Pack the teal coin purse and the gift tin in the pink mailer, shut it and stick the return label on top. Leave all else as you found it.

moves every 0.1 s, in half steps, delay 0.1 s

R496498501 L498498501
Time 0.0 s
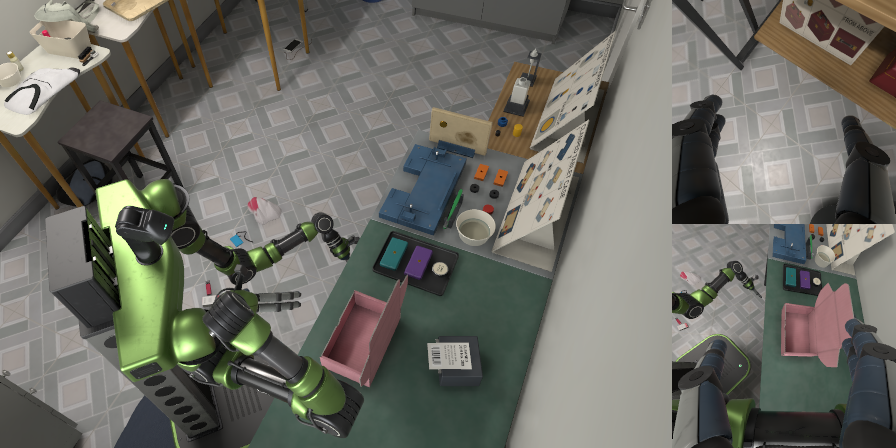C554 R436779404545572552589470466126t500425646i512574647m488574647e473801345 L485954540553583517510513401126t500575645i512426647m488426647e379907505

L489498506
L475498513
L463500517
L461500517
L471500514
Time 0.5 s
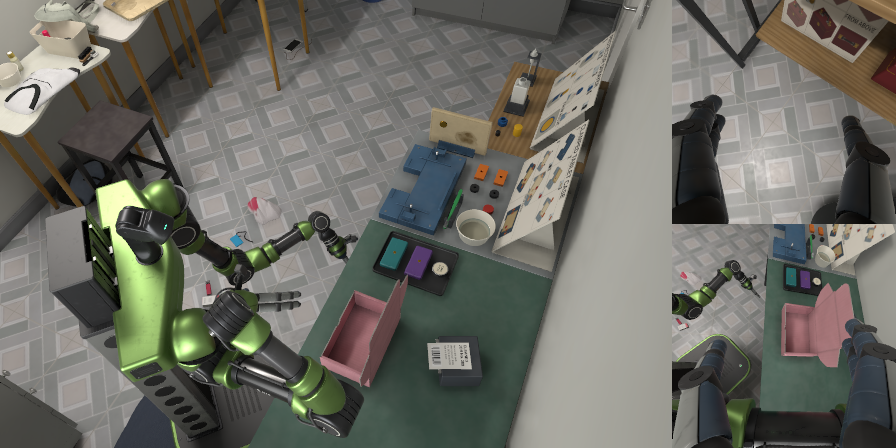C554 R436779404545572553589470466126t500425646i512574647m488574647e473801345 L481954542553583517510513401126t500575645i512426647m488426647e376908505

L484498510
hold
hold
hold
R497500499
hold
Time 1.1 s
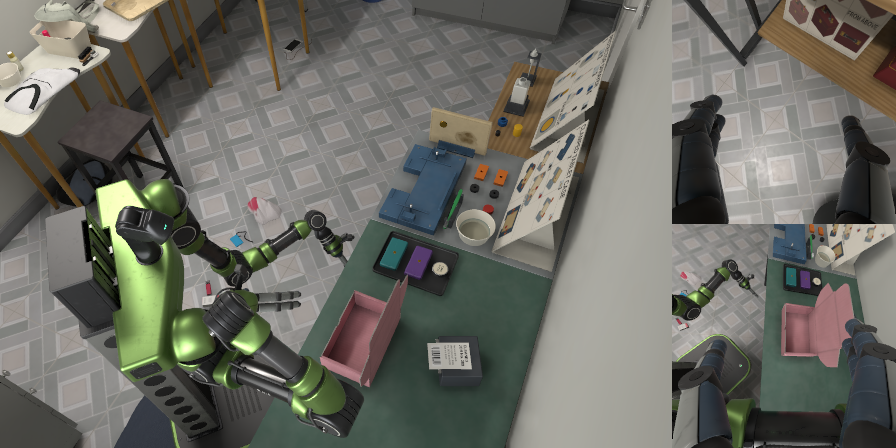C554 R436779404545572553589470466126t500425646i512574647m488574647e473801345 L479954544553583517510513401126t500575645i512426647m488426647e375908505

L497498499
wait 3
R496498501 L498498501
R496492501e504494505 L498492501e500494500
R496482501e504484505 L498482501e500484500
R498470501e504472505 L498470501e500470500
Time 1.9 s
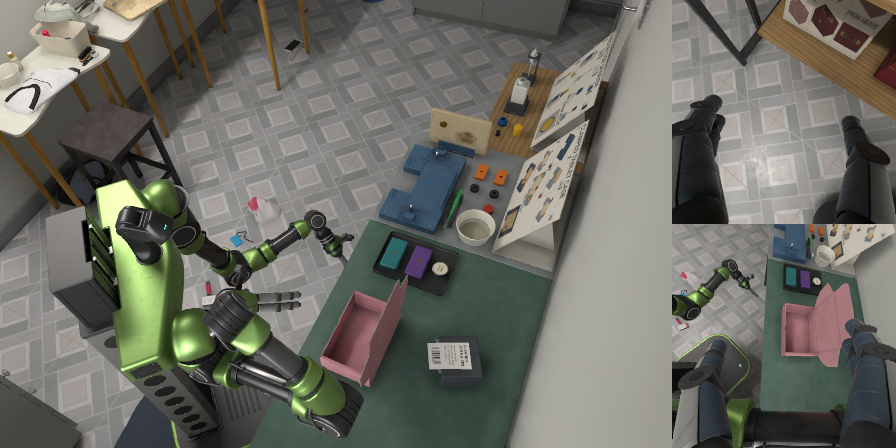C554 R436778404545572552589470466126t500425646i512574647m488574647e473800345 L478953543553583517510513401126t500575645i512426647m488426647e375908505

R498458501e504460505 L498458501e501458502
R498446501e502450506 L498446501e503450501
R496434501e502438506 L498434501e503446501
R496436501e501440504 L498436501e503446501
R496442501e501444504 L500440500e503446501
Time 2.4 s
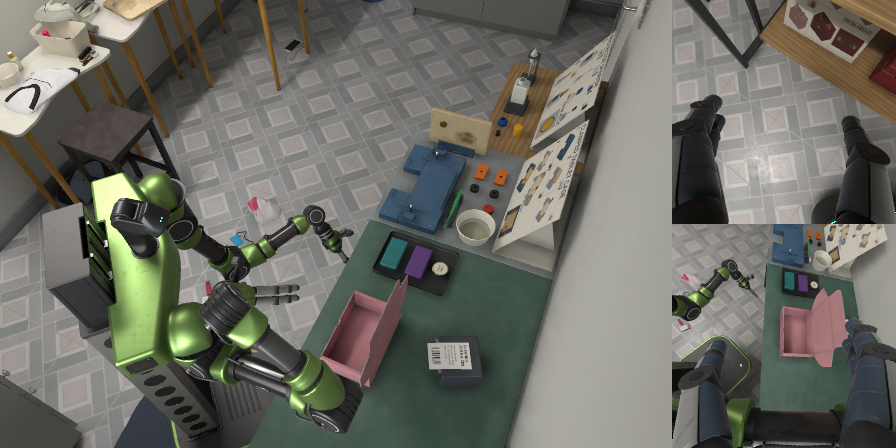C554 R436768404545572553589470466126t500425646i512574647m488574647e473789345 L478943544553583517510513401126t500575645i512426647m488426647e375898505

R497446499e501450504 L500446500e503446501
R497446499e501448504 L500446500e503446501
R498444501e501448504 L498444501e501446502
R496446501e504450505 L498446501e500446500
R496446501e504448505 L498446501e500446500
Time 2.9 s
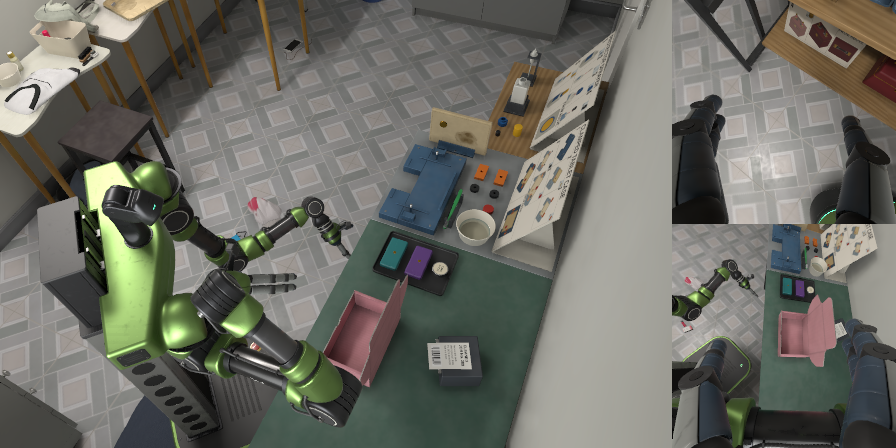C554 R436756404545572553589470466126t500425646i512574647m488574647e473777345 L478931544553583517510513401126t500575645i512426647m488426647e375886505

R496446501e503448503 L498446501e501446502
R498448501e503450503 L498446501e503446501
R498446501e503450503 L498446501e503446501
R496446499e503450503 L498446501e503446501
R496444499e501446504 L500444500e503446501
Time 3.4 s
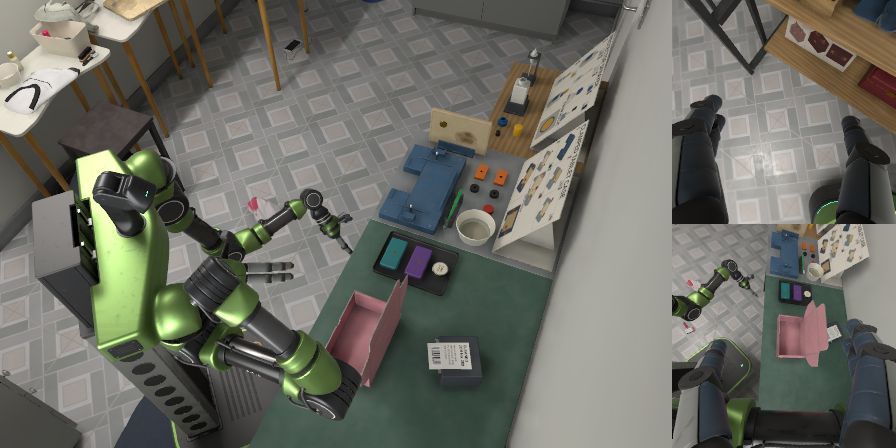C554 R437745404545572553589470466126t500425646i512574647m488574647e473766345 L478920544553583517510513401126t500575645i512426647m488426647e375875505

R496446501e503448503 L500446500e503446501
R496446501e504448505 L498444501e503446501
R496446501e504450505 L498446501e500446500
R498446501e504450505 L498446501e500446500
R498450501e503452503 L498450501e500446500
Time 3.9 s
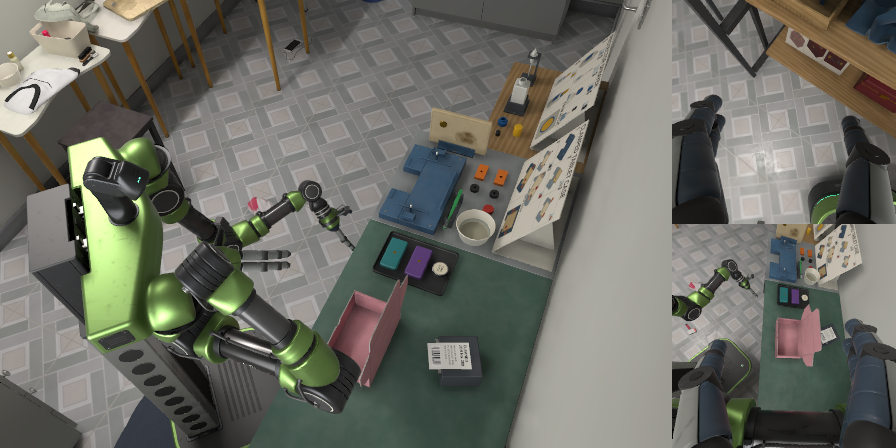C554 R436734404545572553589470466126t500425646i512574647m488574647e473755345 L478909544553583517510513401126t500575645i512426647m488426647e375864505

R496458501e505460503 L498458501e500446500
R496470499e505470503 L498470501e500458500
R496482499
L497492499
hold
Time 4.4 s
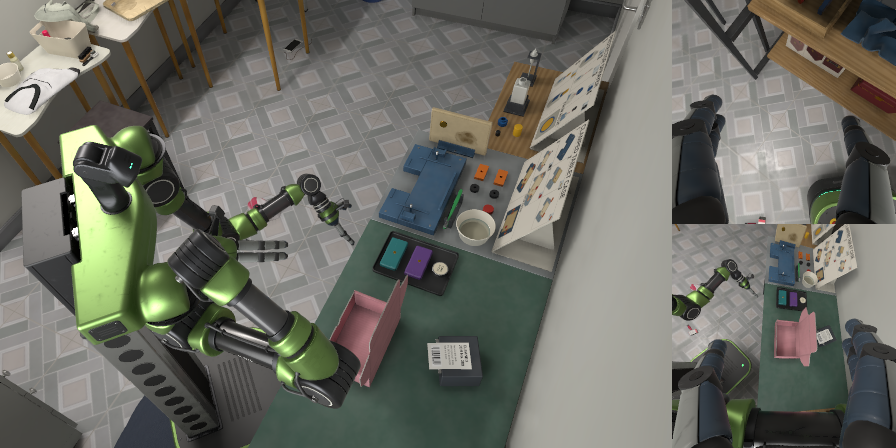C554 R436727404545572552589470466126t500425646i512574647m488574647e473749344 L478902544553583517510513401126t500575645i512426647m488426647e375856505

hold
hold
hold
R496494501 L498494501
R498484501e504488507 L498484501e503484501
R498472501e504474507 L498472501e503470501
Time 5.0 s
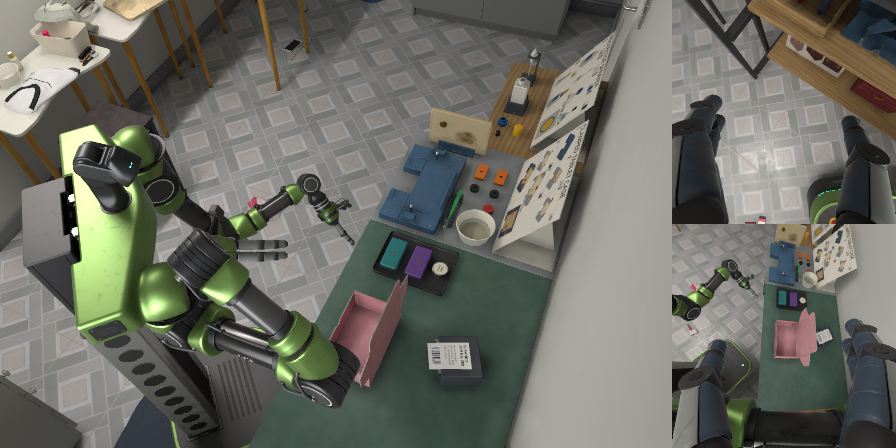C554 R436726404545572553589470466126t500425646i512574647m488574647e473748345 L478901543553583517510513401126t500575645i512426647m488426647e374856505

R496458501e504462505 L498458501e503456501
R496448499e502450506 L498448501e503450501
R496436499e502440506 L498436501e503446501
R496434501e502440506 L498434501e503444501
R496436501e502440506 L498436501e503444501
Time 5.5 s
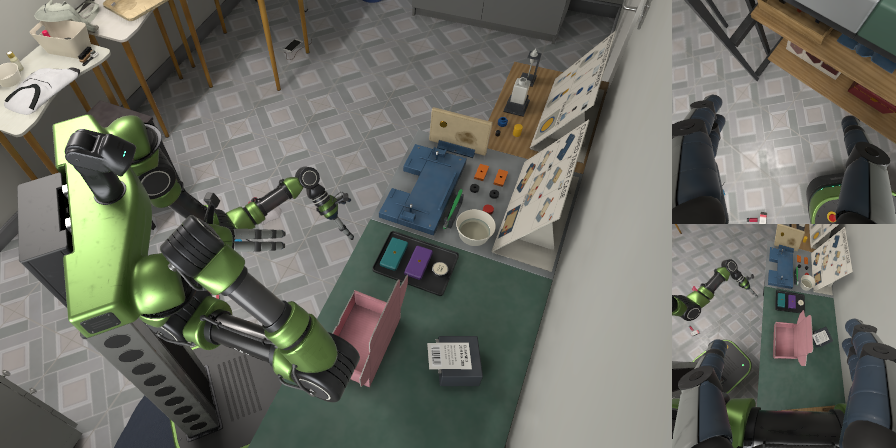C554 R436715404545572552589470466126t500425646i512574647m488574647e473737345 L478890544553583517510513401126t500575645i512426647m488426647e375846505

R496442501e502444506 L498440501e503444501
R496444501e504446505 L498442501e503444501
R496444501e504446505 L498442501e503444501
R496442501e504446505 L498442501e503444501
R496446499e504448505 L498446501e503444501
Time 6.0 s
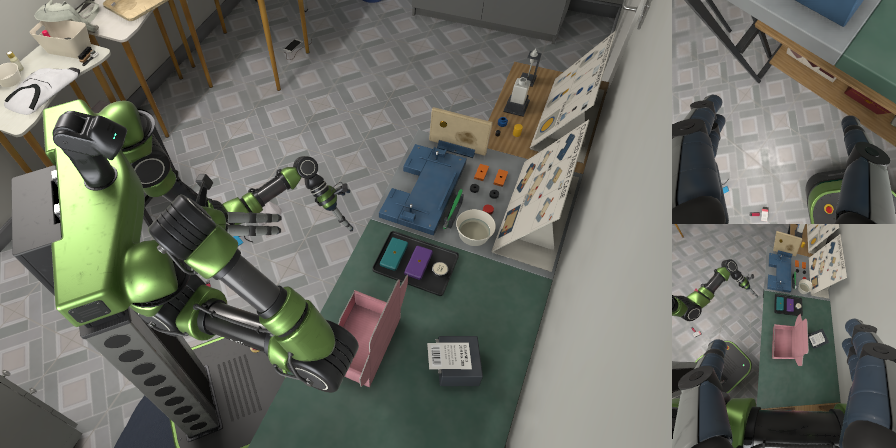C554 R436703404545572553589470466126t500425646i512574647m488574647e473725345 L478878544553583517510513401126t500575645i512426647m488426647e375834505

R496446499e503448503 L498446501e503444501
R496446499e503450503 L498446501e503444501
R498444501e504448505 L498444501e503444501
R498442501e504446507 L498442501e503444501
R496444501e504448507 L498444501e503444501
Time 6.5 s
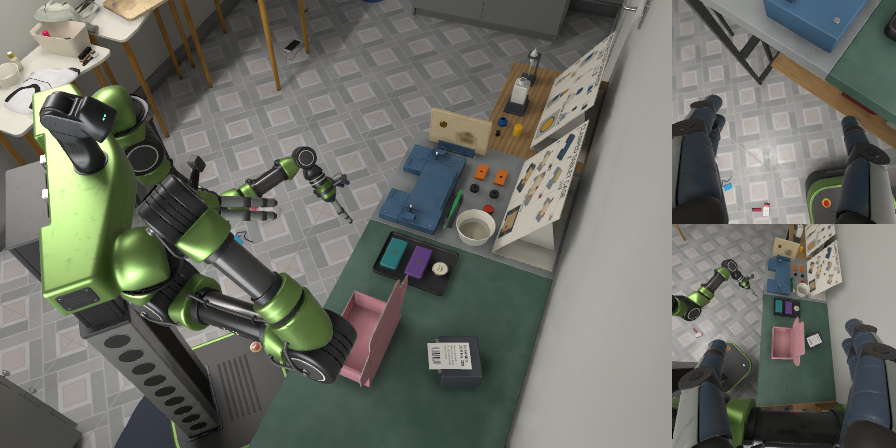C554 R437691404545572553589470466126t500425646i512574647m488574647e473714345 L478866544553583517510513401126t500575645i512426647m488426647e375823505

R496444501e504448505 L498444501e503444501
R496444501e504448505 L498444501e503444501
R496444499e504446505 L498444501e503444501
R496444499e504448505 L497444499e503444501
R496450499e504452505 L497450499e502444499
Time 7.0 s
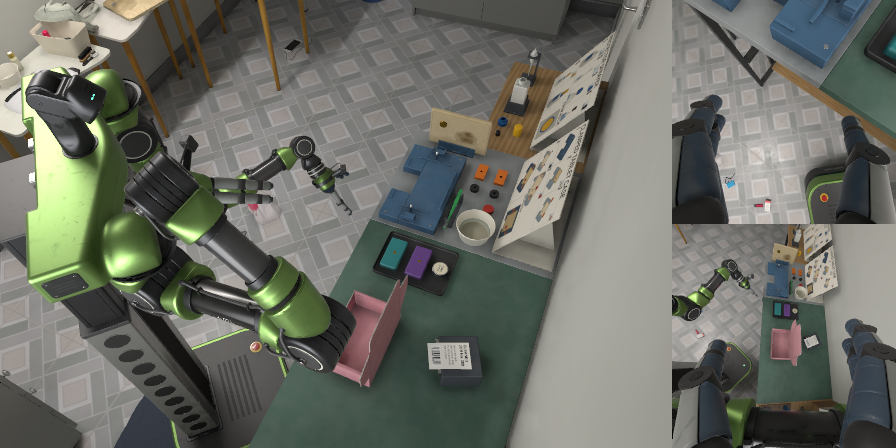C554 R437680404545572552589470466126t500425646i512574647m488574647e473702345 L479855544553583517510513401126t500575645i512426647m488426647e375811505

R496460501e506462504 L497460499e500448500
R496474501 L498474501e503464501
hold
hold
hold
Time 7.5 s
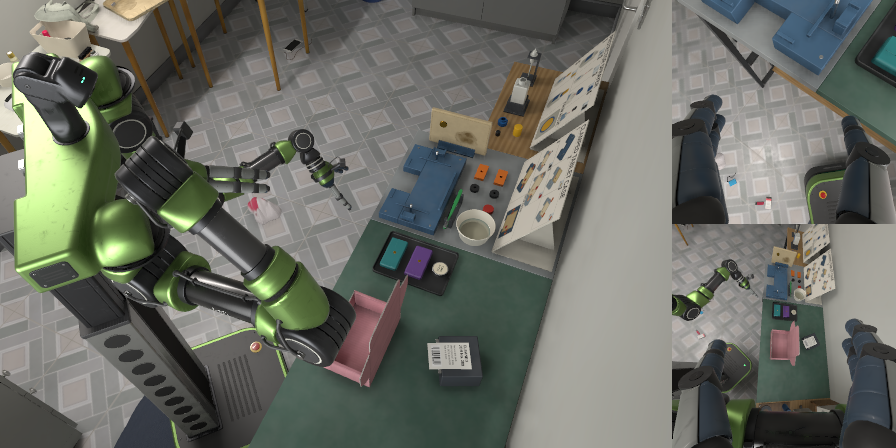C554 R437675404545572553589470466126t500425646i512574647m488574647e473697345 L479850544553583517510513401126t500575645i512426647m488426647e375804505

R492506503496492506500t500502500i500498500m500498500 L494492500500498500500t500498500i500502500m500502500
R489516504491484511500t500511500i500489500m500489500 L487486498498496501500t500496501i500503501m500503501
R487526504487474519500t500512500i500488500m500488500 L482480498497494499500t500499500i500501500m500501500
R487532506485468524500t500511499i500489499m500489499 L478476499496492499500
R485536507482464527500t500510499i500490499m500490499 L473470496496488499500
